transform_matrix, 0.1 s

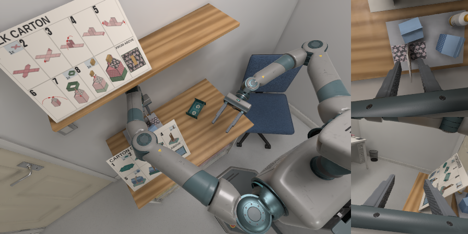R 401 47 309, -25 93 -27, 97 26 0, 70. L 795 314 147, 0 0 -100, 0 100 0, 40. Base. Camera 182 366 1100, 44 -18 -88, -56 -82 -11
right matrix: -0.069 0.966 -0.249 0.401 0.261 0.258 0.930 0.047 0.963 0.000 -0.270 0.309; gripper: 0.070
left matrix: -1.000 0.004 0.001 0.795 0.004 1.000 0.003 0.314 -0.001 0.003 -1.000 0.147; gripper: 0.040
base: 0.000 0.000 0.000

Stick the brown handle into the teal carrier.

right matrix: -0.069 0.966 -0.249 0.401 0.262 0.258 0.930 0.047 0.963 -0.001 -0.271 0.309
left matrix: -1.000 0.004 0.002 0.795 0.004 1.000 0.004 0.314 -0.002 0.004 -1.000 0.101
